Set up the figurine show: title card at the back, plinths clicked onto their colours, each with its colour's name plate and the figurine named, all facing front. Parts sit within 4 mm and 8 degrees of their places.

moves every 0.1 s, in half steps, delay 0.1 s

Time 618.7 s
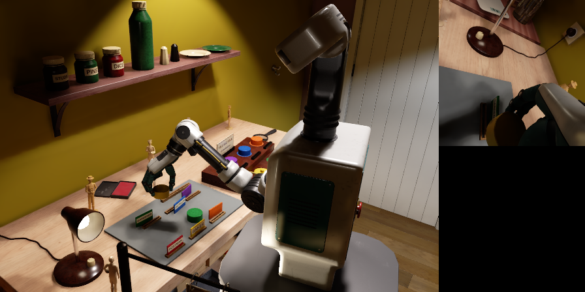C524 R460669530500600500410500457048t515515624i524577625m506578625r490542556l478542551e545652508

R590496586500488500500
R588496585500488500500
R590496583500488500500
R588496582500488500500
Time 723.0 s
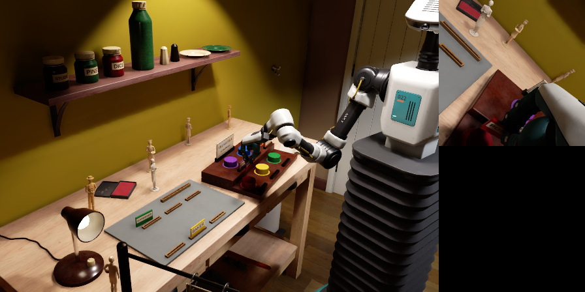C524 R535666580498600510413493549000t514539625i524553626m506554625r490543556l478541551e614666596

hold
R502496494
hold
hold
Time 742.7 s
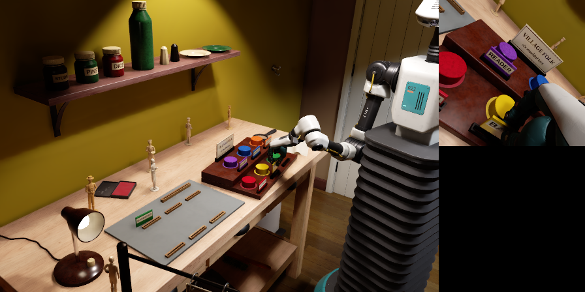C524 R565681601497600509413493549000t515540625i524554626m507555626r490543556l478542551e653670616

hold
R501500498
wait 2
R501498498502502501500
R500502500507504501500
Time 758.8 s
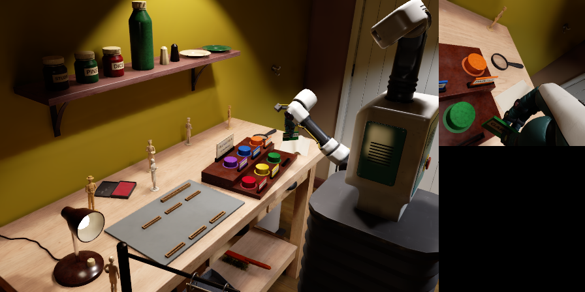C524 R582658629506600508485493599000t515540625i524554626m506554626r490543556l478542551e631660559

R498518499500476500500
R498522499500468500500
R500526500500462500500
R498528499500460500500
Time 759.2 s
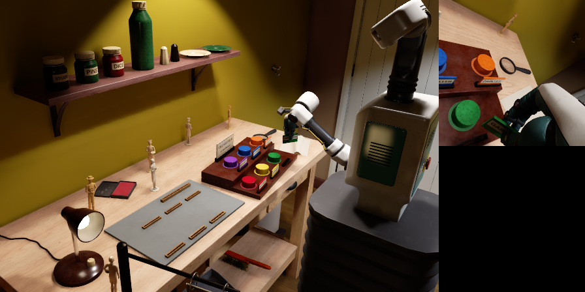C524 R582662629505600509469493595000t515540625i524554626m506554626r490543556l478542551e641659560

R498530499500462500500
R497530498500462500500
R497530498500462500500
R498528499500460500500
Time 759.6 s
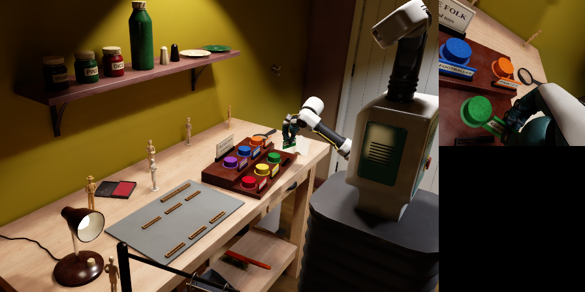C524 R582668629503599510445494584000t515540625i524554626m506554626r490543556l478542551e653656562

R498528499500462500500
R497528500500462500500
R497530500500462500500
R497530500502462501500
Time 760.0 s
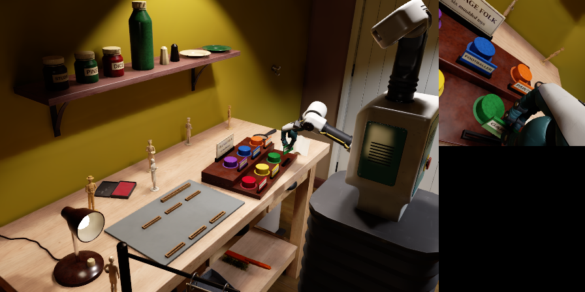C524 R581674629501599510426494567000t515540625i524554626m506554626r490543556l478542551e662652564

R498528499500466500500
R498526499500474500500
R498522499500486500500
R500520497
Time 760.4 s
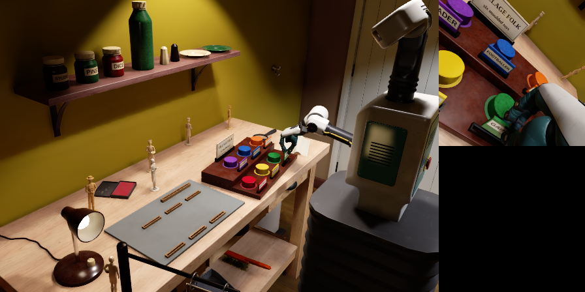C524 R581680630499599510414494550000t515540625i524554626m506554626r490543556l478542551e665650565

R498512496
hold
hold
hold
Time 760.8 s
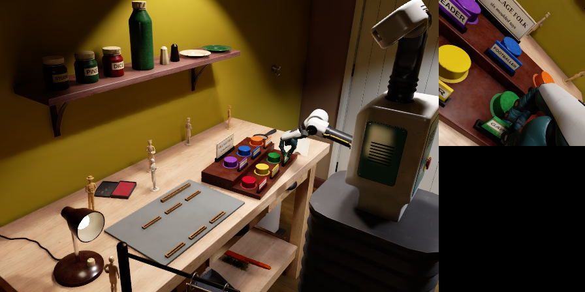C524 R581683629499599510413494550000t515540625i524554626m506554626r490543556l478542551e665651564

hold
R497500500501498498500
R497504500
R497508500t501511496i498494498
R497508498
R497504495
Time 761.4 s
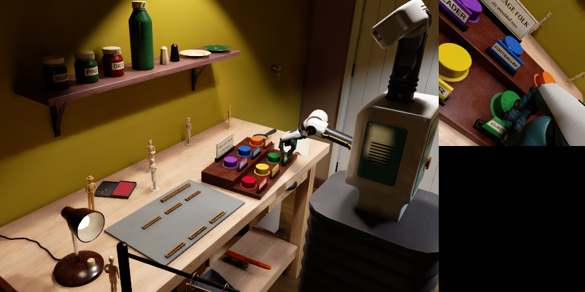C524 R581684630499599511413494549000t515540625i524554626m506554626r490543556l478542551e663652564

R498502493499500502500
R499500494493500505500
R501502498491500505500
R500502503491502505500
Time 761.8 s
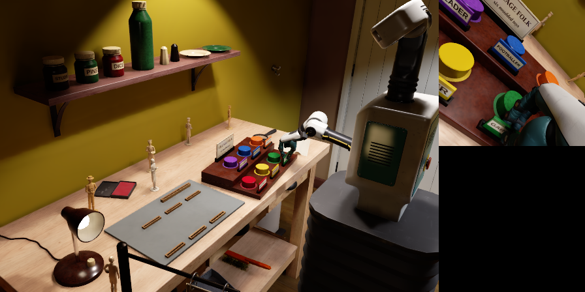C524 R580685629498600508413494549000t515540625i524554626m506554626r490543556l478542551e664651564

R500504503
hold
hold
hold
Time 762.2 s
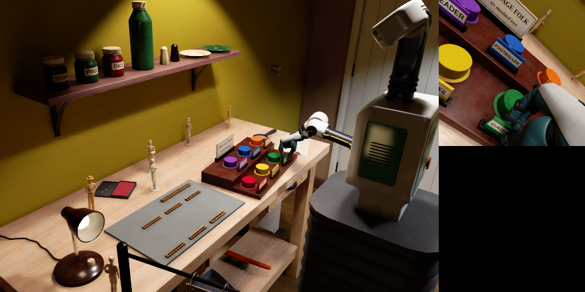C524 R581686630496600505414494550000t515539625i524554626m506554626r490543556l478542551e664650565

Rt501509497i499495498m500496498
Rt500503499i500498499m500499499
Rt500499500i500501500m500501500
Rt500497500i500504500m500503500
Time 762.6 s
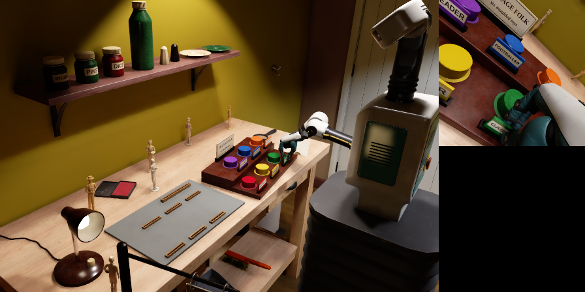C524 R581686630496600505413494550001t515539625i524554626m506555626r490543556l478542551e665650565

Rt500495500i500505500m500505500
Rt500483500i500516500m500516500r500498504l500498504
Rt500480500i499515500m500519500r500499503l500499503
Ri500515500r500498507l501498506
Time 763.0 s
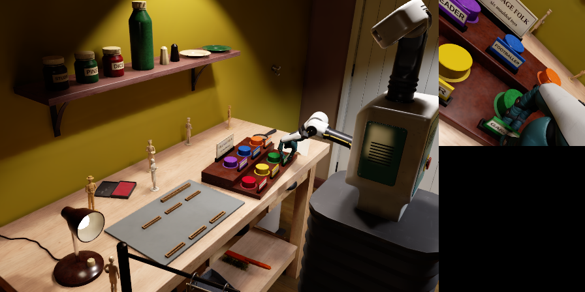C524 R581686630496600505413494550022t515528625i524565626m506565626r490542558l478540553e665650565

Rt500493500r500500504
Rt500498499m500505500r500500504l500500503
Ri500504500m500505500r500500502l500500502
Ri500504500r500500502
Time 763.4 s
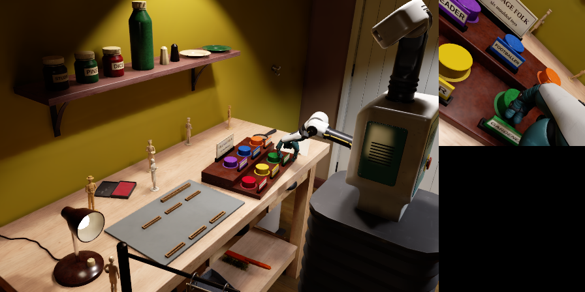C524 R581686629496600505414494550042t515517624i524574625m506574625r490541563l478540558e665650565

Ri500504500m500505501
Ri500505500r500499501l501500501
R496494499m500505501r500499501
R496484499
R492468501i501505500m500505501r500500501
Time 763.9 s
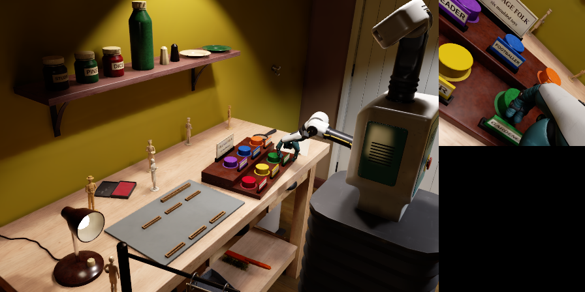C524 R581686629496600505414494550044t515517624i523577625m506577625r490540566l479539559e665650565

R473450502498504499500
R450438502497510495500i500499500m500498500
R421436504495514493500i500497500
R399442505493518492500
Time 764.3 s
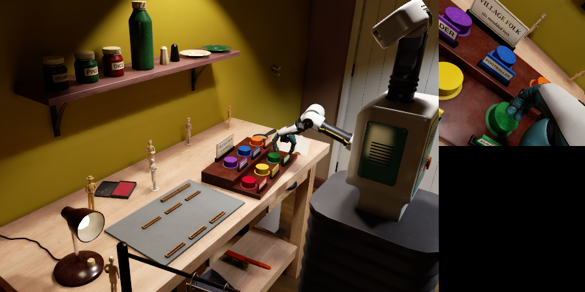C524 R573676630498600503416497554046t515517624i524578625m506578626r490540566l479539559e652653567

R385450504492520491500
R381452503492520491500m500499500
R382454504493520489500
R384454505493520492500
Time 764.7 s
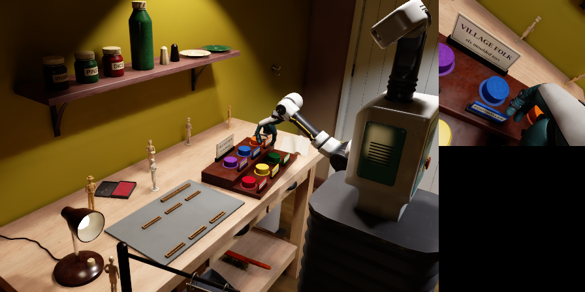C524 R551667631504600497424505565045t515517624i524577625m506577626r490540566l479539559e615652564

R387454505493520492500
R388454503493520492500
R396456502493520492500
R409462502494516495500
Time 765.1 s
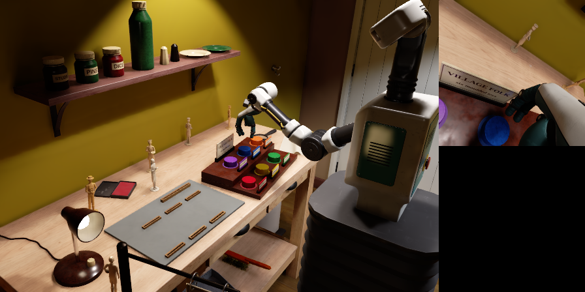C524 R530659632509599491434513574045t515517624i524577625m506576626r490540566l479539559e590636563

R435470502497512498500
R457480499498508499500
R478488498
R492494497500502500500
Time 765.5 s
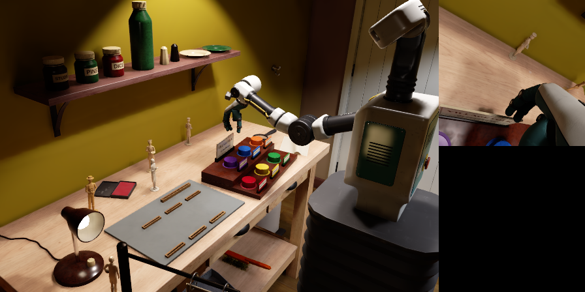C524 R519655633510599488439516577045t515517624i524577625m506576626r490540566l479539559e581625563

hold
hold
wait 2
B500501500
B502506500
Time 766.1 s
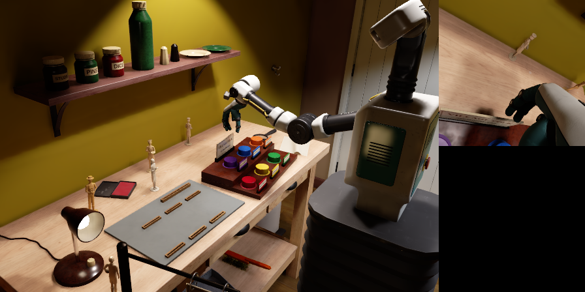C524 R519655633510599488439516578045t515517624i524577625m506576625r490540566l479539559e581625563

B506517500
B511530500
B514542500
B517551501
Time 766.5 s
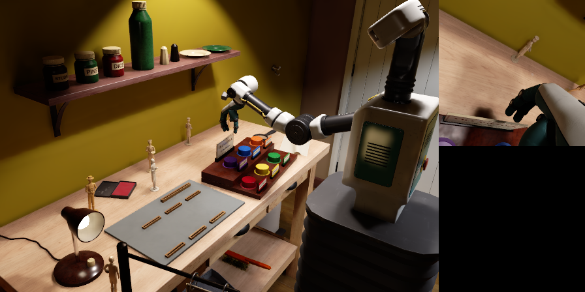C524 R513655628509599487439515578045t515517624i524577625m506576625r490540566l479539559e571625556

B520557501
B521561501
B521561500
B520559500
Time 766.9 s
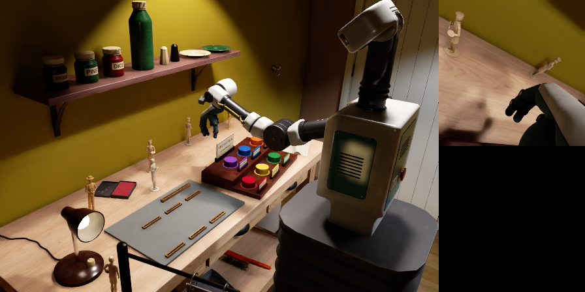C524 R489655612510599488439516577045t515517624i524577625m506576625r490540566l479539559e549625541

B518553500
B515545501
B512535501
B508524500
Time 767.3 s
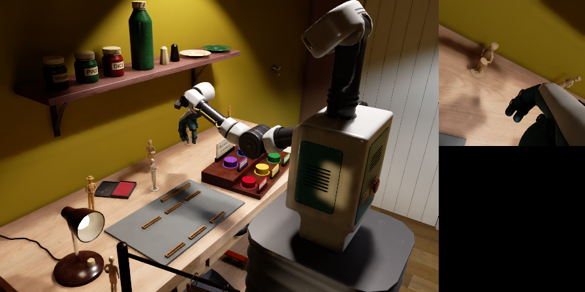C524 R471655599510599488439516577045t515517624i524577625m506576626r490540566l479539559e532625529

B504512500
hold
R508496503
B501501500
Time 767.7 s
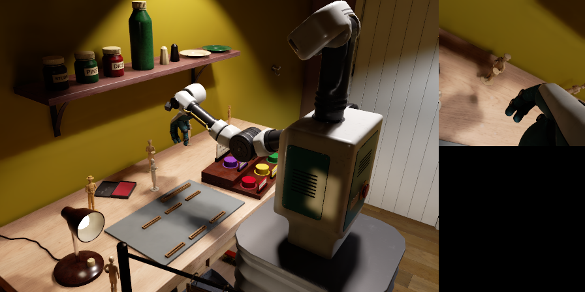C524 R467655597510599488439516577045t515517624i524577625m506576626r490540566l479539559e530625528

B501503500
B502505500
B502506500
B502507500
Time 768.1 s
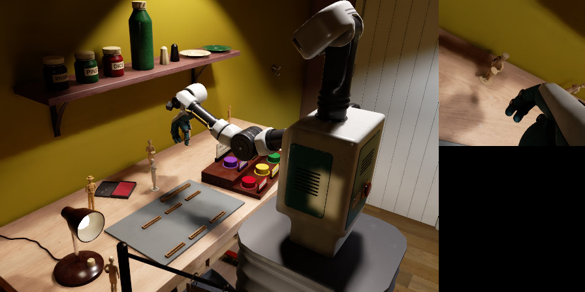C524 R466655596510599488439516577045t515517624i524577625m506576626r490540566l479539559e527625526

B502507500
B503507500
B503508500
B503509500
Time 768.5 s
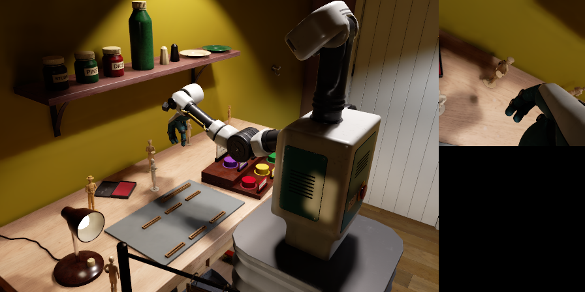C524 R464655595510599488439516577045t515517624i524577625m506576626r490540566l479539559e525625525

B503509500
B503510500
B503510500
B504511500
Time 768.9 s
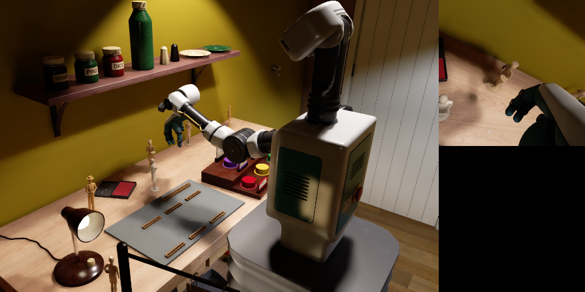C524 R460655592510599488439516577045t515517624i524577625m506576625r490540566l479539559e521625522

B504511500
B504510500
B503510500
B503510500
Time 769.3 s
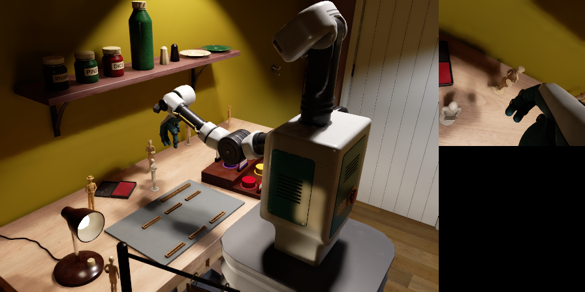C524 R456655590510599488439516577045t515517624i524577625m506576625r490540566l479539559e518625519

B503510500
B504509500
B503509500
B503509500
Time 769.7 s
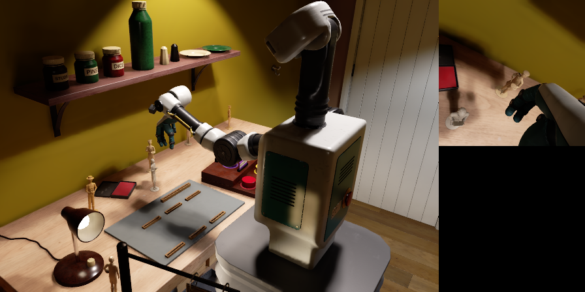C524 R453655587510599488439516577045t515517624i524577625m506576625r490540566l479539559e514625517

B503508500
B503507500
B502506500
B502506500
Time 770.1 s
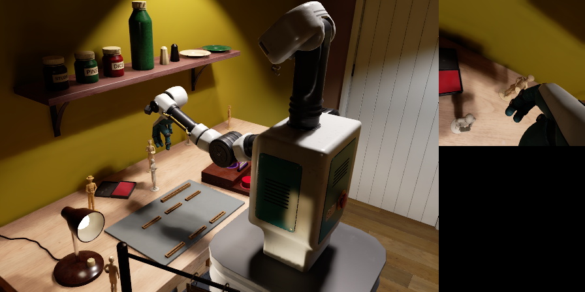C524 R450655585510599488439516577045t515517624i524577625m506576626r490540566l479539559e511625515

B501505500
B501504500
hold
B501501500
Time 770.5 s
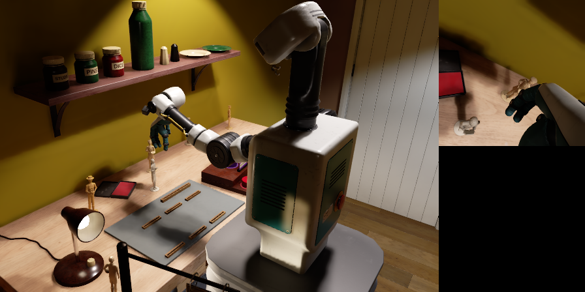C524 R448655584510599488439516577045t515517624i524577625m506576626r490540566l479539559e510625514

hold
B500501500
hold
B501502500
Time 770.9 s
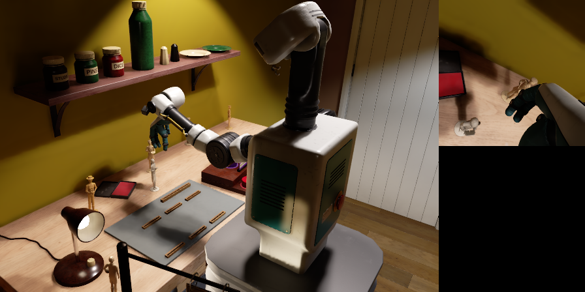C524 R448655584510599488439516577045t515517624i524577625m506576626r490540566l479539559e510625514

B501503500
B501503500
B501503500
B502504500
